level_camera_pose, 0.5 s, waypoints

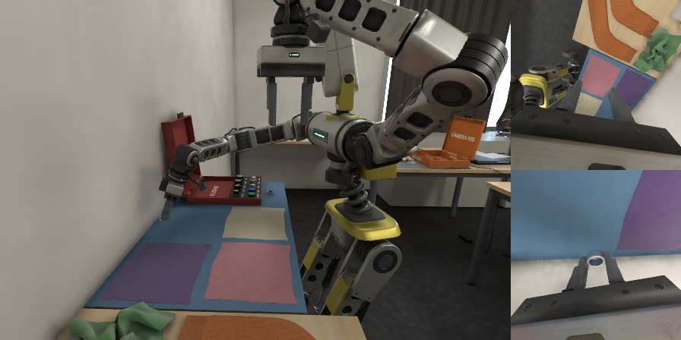R -295 394 841, -38 92 -8, 21 0 -98, 30. L 61 54 522, 0 100 0, -99 0 -14, 50. Base. Camera 466, 0 28 96, 100 0 0
R426599460462592492521500402030 L515514380500600500401500486050 B500500500

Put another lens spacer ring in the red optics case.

R460594499463593496511500401025 L515514381
